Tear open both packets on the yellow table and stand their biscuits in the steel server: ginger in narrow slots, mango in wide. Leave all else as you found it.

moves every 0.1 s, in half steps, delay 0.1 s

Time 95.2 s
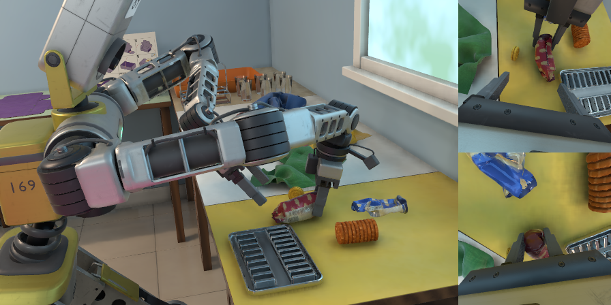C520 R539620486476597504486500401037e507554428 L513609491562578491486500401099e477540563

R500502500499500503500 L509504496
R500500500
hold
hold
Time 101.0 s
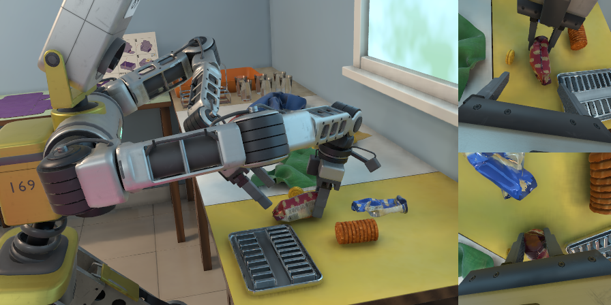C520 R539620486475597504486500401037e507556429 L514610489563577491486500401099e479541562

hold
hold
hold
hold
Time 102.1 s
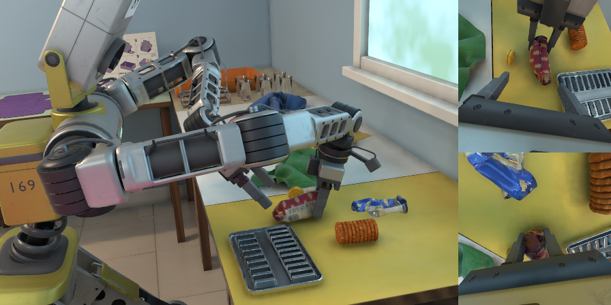C520 R539620486475597504486500401037e507556429 L514610489563577491486500401099e479541562

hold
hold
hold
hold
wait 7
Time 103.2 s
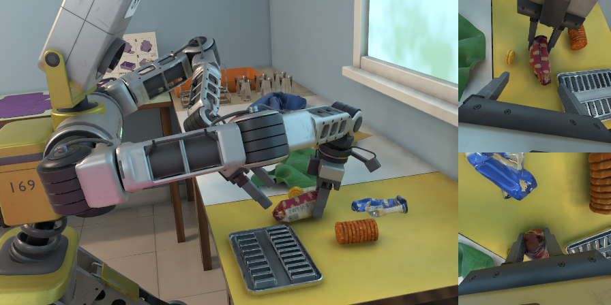C520 R539620486475597504486500401037e507556429 L514610489563577491486500401099e479541562

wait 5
R501500502500496500500 L506498498501496502496
R504500502500492500500 L515496497499492503500
R507500503500488500500 L529494492501484504496
R511500505500484500500 L541494489500476507500
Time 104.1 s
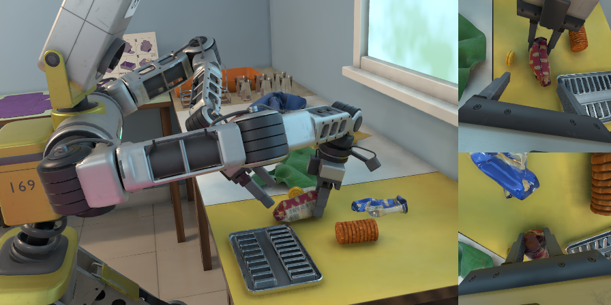C520 R539620486474597503488500401037e507556430 L516609489563577492489499401095e479541561

R512500506500480500500 L545494488501472509496
R512502506500478500500 L544492489501472509500
R513500505500478500500 L532494490499480506496
R513500505500480500500 L520496494499488503500
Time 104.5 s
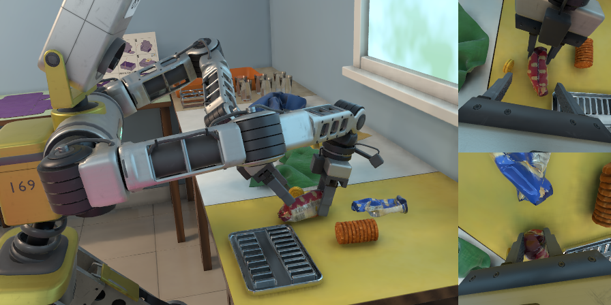C520 R542620487474597499502500400037e506558436 L525608487558581505508500400087e483542552

R509500506501486497500 L509498499501494502496
R505502504499492498500 Le498492494
R503500501500496500500 L500500500500500500496
hold
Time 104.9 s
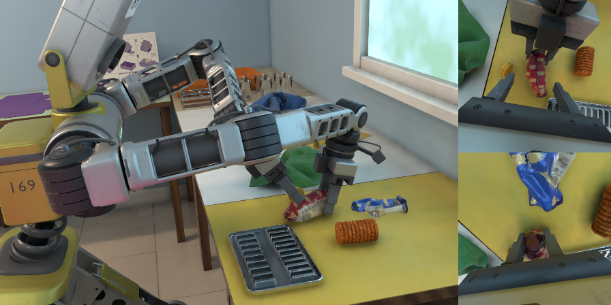C520 R544620488475597497513500401037e505559441 L528607486557582508514501401079e483541549

L500500500499500498496
hold
L500500500500500500496
hold
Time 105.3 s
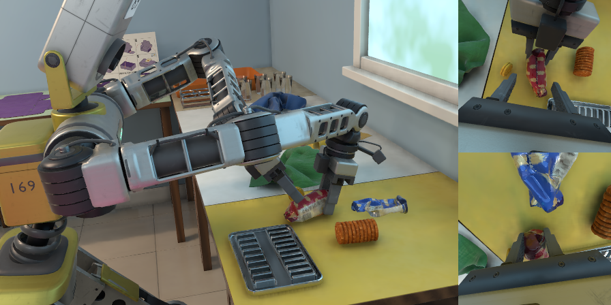C520 R544620488475597497514500401037e505559441 L528608486557582508514500401071e483541549

hold
hold
hold
hold
hold
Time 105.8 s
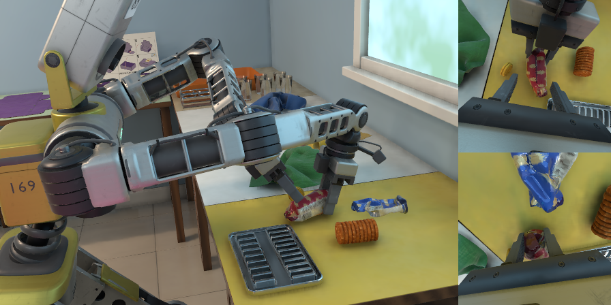C520 R544620488475597497514500401037e505559441 L528607486557582508514500401067e483541549

hold
hold
hold
hold
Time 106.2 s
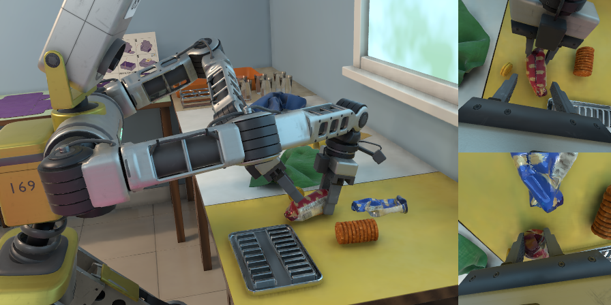C520 R544620488475597497514500401037e505559441 L528607486557582508514500401067e483541549

hold
hold
hold
L505508497500492500500
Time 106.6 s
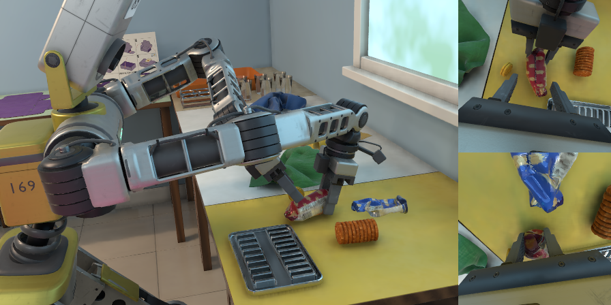C520 R544620488475597497514500401037e505559441 L528607486557582508514500401067e483541549

L510516493500484500500
L515526490500478500500
L515530490500476500500
L510534493500484500500
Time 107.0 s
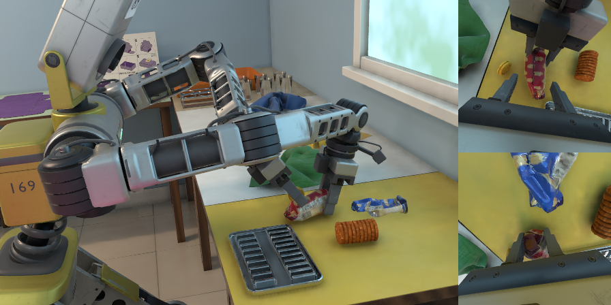C520 R544620488475597497514500401037e505559441 L530611485556582513523500403067e485543545

L503532498
L500526500
L500518500
L500510500
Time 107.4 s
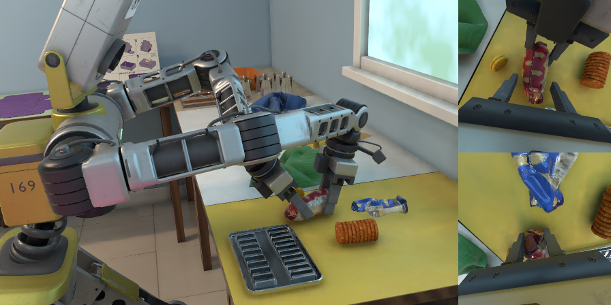C520 R544620488475597497514500401037e505559441 L531617484555582517530500405067e487548541

hold
hold
L500500500500500500497
hold
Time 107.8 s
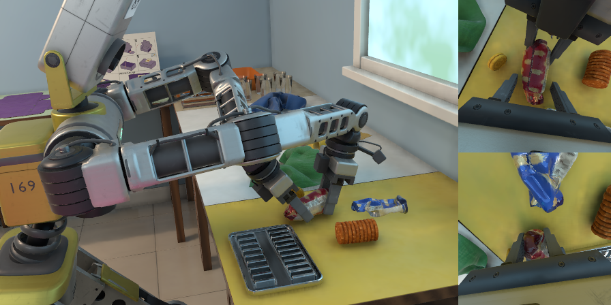C520 R544620488475597497514500401037e505559441 L531618484555582517530500405067e487548541

hold
L500500500500500500497
hold
L500500500500500500497
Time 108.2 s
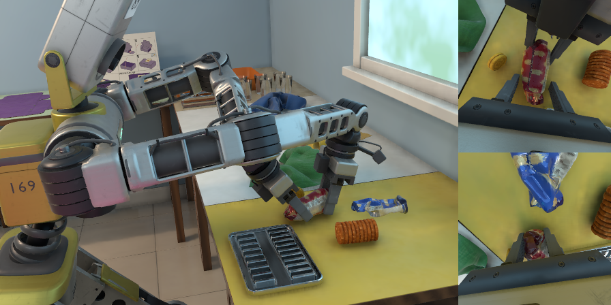C520 R544620488475597497514500401037e505559441 L531618484555582517530500405061e487549541

hold
L500500500500500500497
hold
L500500500500500500497
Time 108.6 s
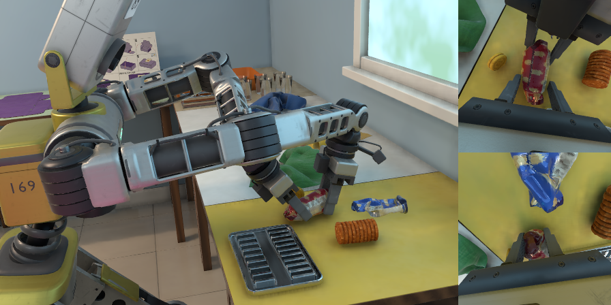C520 R544620488475597497514500401037e505559441 L531618484555582517530500405055e487549541

hold
L500500500500500500497
hold
L500500500500500500497
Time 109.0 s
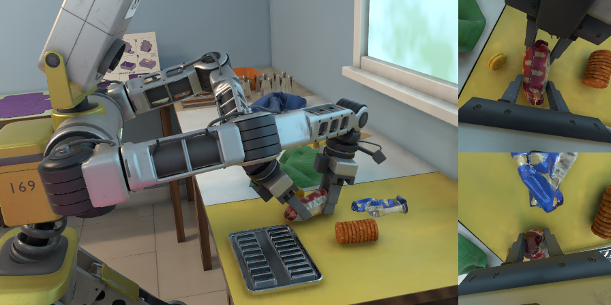C520 R544620488475597497514500401037e505559441 L531618484555582517530500405049e487549541

hold
L500500500500500500497
hold
L500500500500500500497
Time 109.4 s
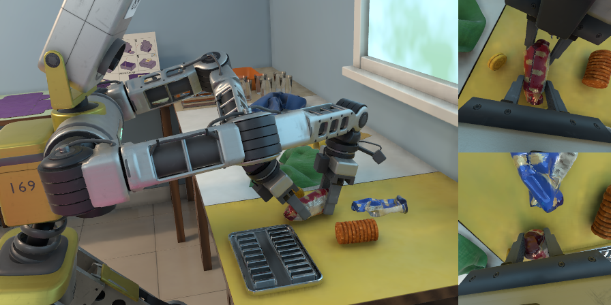C520 R544620488475597497514500401037e505559441 L531618484555582517530500405043e487549541

hold
L500500500500500500497
hold
L500500500500500500497
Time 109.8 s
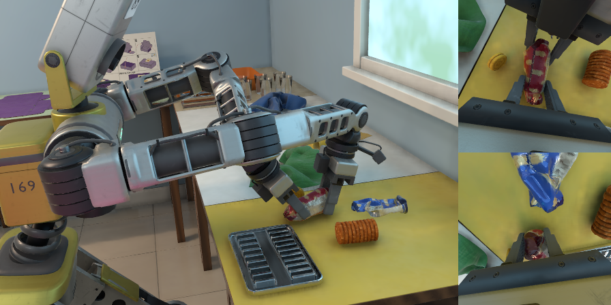C520 R544620488475597497514500401036e505559441 L531618484555582517530500405038e487549541

hold
hold
hold
hold
L506500501
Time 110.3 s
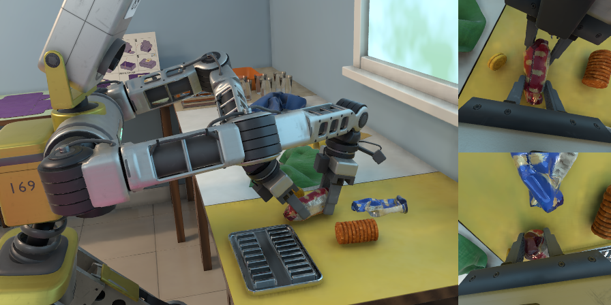C520 R544620488475597497514500401037e505559441 L531618484555582517530500405038e487549541

L509500503
L512500504
L513500505
L515500507
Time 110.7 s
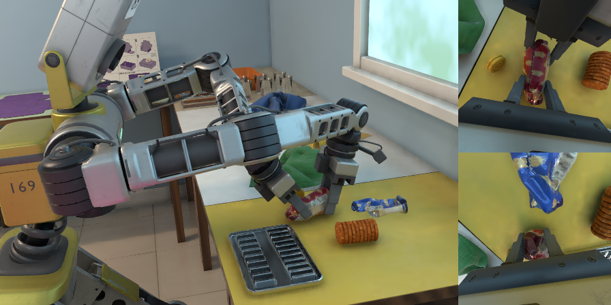C520 R544620488475597497514500401037e505559441 L532618484554582517530500405038e487549541

L516498506
L517498507e500498500
L520500508e500498500
L520500508e500498500
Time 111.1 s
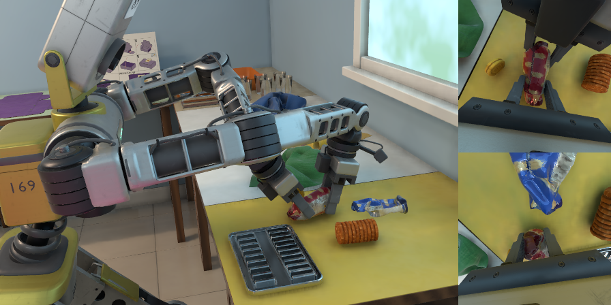C520 R545620488476597497513500401037e505559441 L534618485554583517530500405038e487549541

L519500506
hold
hold
hold
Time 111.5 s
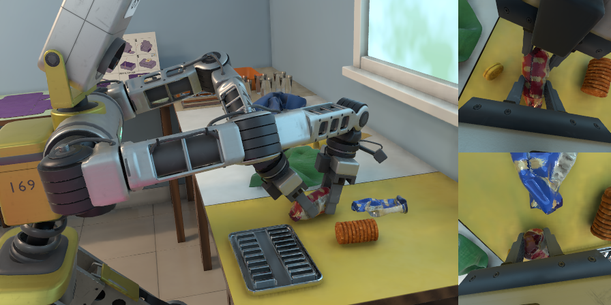C520 R545620488476597497514500401037e505559441 L536618485554583517530500404038e487549541

hold
L508500504
hold
hold
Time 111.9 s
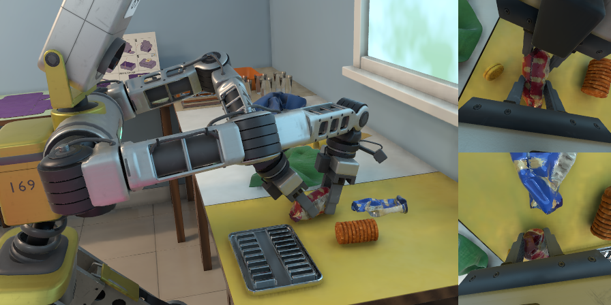C520 R545620488476597497513500401037e505559441 L536618485554582517530500405038e487549541

hold
hold
hold
hold
hold
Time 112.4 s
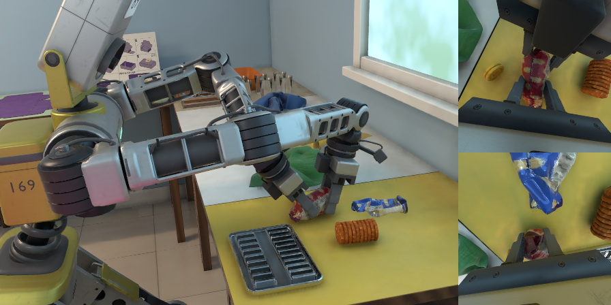C520 R545620488476597497513500401037e505559441 L536618485554582517530500405038e487549541

hold
hold
hold
hold
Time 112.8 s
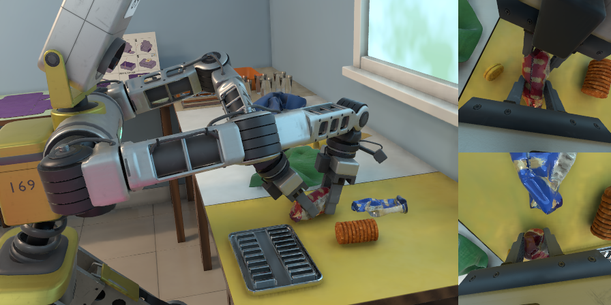C520 R545620488476597497513500401036e505559441 L536618485554582517530500405038e487549541

hold
hold
hold
hold
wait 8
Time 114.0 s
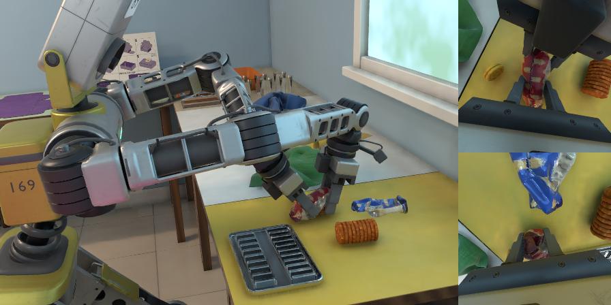C520 R545620488476597497513500401036e505559441 L536618485554582517530500405038e487549541

hold
R494502502499498503521
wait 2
R499500498 L500500500
hold
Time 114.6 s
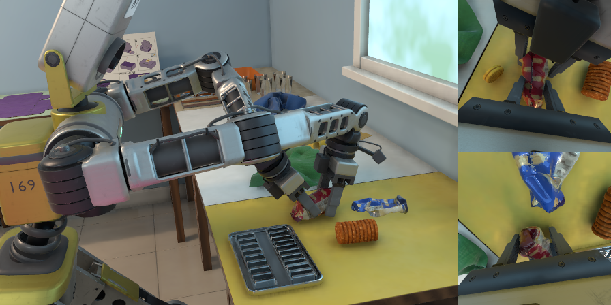C520 R544620488475597497514500401057e505559442 L537618486555582517530500405038e487549541

hold
hold
hold
hold
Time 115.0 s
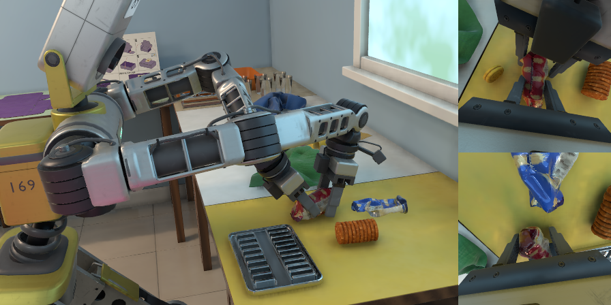C520 R544620488474597497514500401057e505559441 L537618486555582517530500405038e487549541

hold
hold
hold
hold
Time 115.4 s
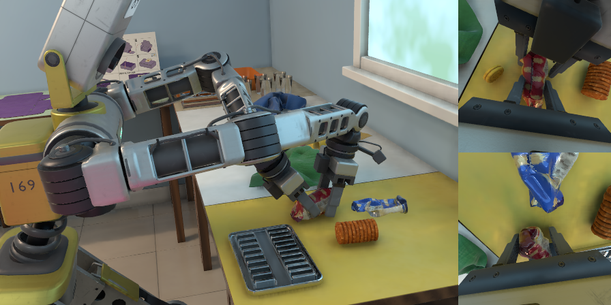C520 R544620488474597497514500401057e505559441 L537618486555582517530500405038e487549541

hold
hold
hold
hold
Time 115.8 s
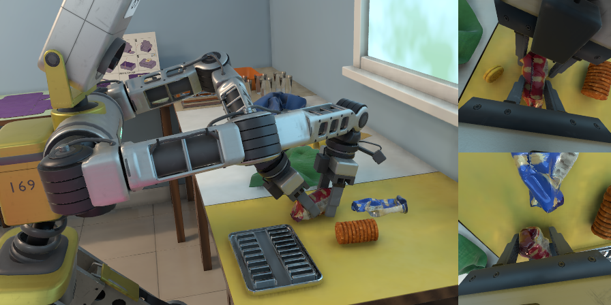C520 R544620488474597497514500401057e505559441 L537618486555582517530500405037e487549541

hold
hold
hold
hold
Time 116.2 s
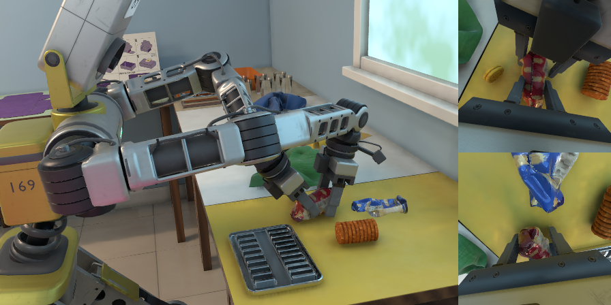C520 R544620488474597497514500401057e505559441 L537618486555582517530500405037e487549541

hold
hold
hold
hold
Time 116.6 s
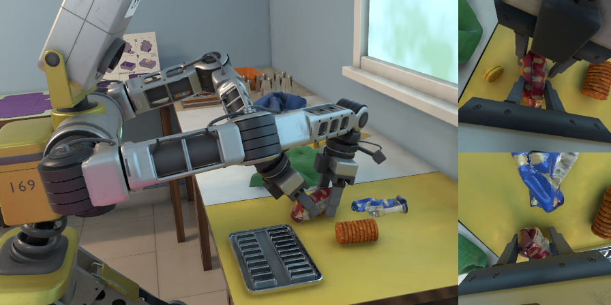C520 R544620488474597497514500401057e505559441 L537618486555582517530500405037e487549541

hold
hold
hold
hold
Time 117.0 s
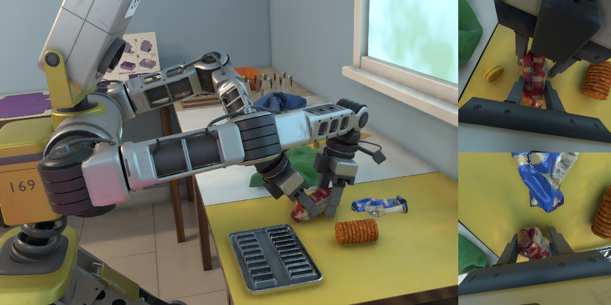C520 R544620488474597497514500401057e505559441 L537618486555582517530500405037e487549541

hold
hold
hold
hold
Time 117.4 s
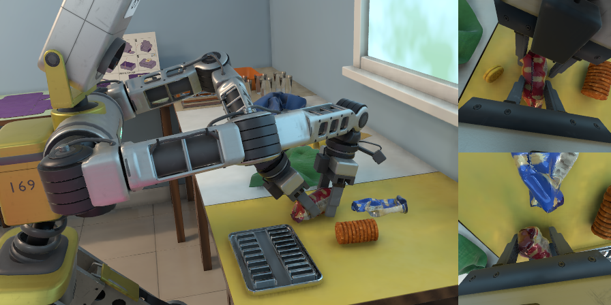C520 R544620488474597497514500401057e505559441 L537618486555582517530500405037e487549541

R499500503500498500500 L489500498
R496498505500494500500 L478498496
R496498508500492500500 L470496499
R494498509500490500500 L468498503
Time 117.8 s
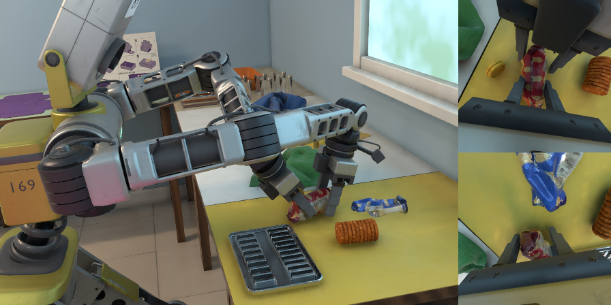C520 R543620489475597496517500401057e505559442 L533618485555582517530500405037e487548541

R494498512498488501500 L468500507
R492498513498486501496 L471500510
R491498516500486500500 L478502510
R491496516500484500496 L487502506
